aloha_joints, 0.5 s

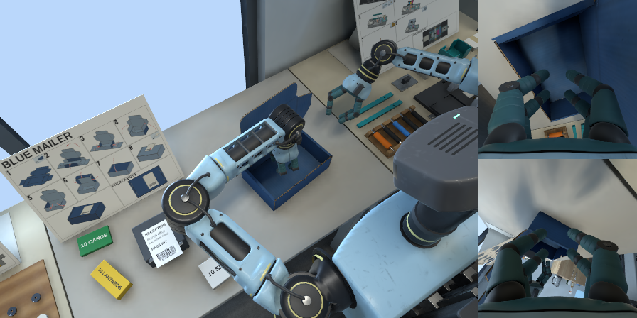R joints 90 68 -92 98 -57 71 -12, 475 -220 902, -1 60 -80, -81 -47 -34, 30, tips 19 -23 131, 19 23 131, -19 23 131, -19 -23 131. L joints 100 26 -96 108 -86 81 70, 423 21 896, 9 -7 -99, 97 -20 10, 23, tips 19 20 131, 19 -20 131, -19 -19 131, -19 20 131. Torso joints 603. Base. Camera 22 344 1752, 48 -22 -85, -51 -86 -6
[1.745, 0.457, -1.672, 1.880, -1.509, 1.422, 1.216, 0.21, 0.019, 0.020, 0.131, 0.019, -0.020, 0.131, -0.019, -0.019, 0.131, -0.019, 0.020, 0.131, 1.576, 1.188, -1.612, 1.716, -0.988, 1.245, -0.210, 0.27, 0.019, -0.023, 0.131, 0.019, 0.023, 0.131, -0.019, 0.023, 0.131, -0.019, -0.023, 0.131, 0.603, 0.000, 0.000, 0.000]

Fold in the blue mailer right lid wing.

[1.551, 0.426, -1.752, 1.797, -1.613, 1.216, 1.460, 0.21, 0.019, 0.019, 0.131, 0.019, -0.019, 0.131, -0.019, -0.020, 0.131, -0.019, 0.020, 0.131, 1.505, 0.935, -1.602, 1.349, -0.732, 1.254, 0.132, 0.27, 0.019, -0.023, 0.131, 0.019, 0.023, 0.131, -0.019, 0.023, 0.132, -0.019, -0.023, 0.131, 0.602, 0.000, 0.000, 0.000]
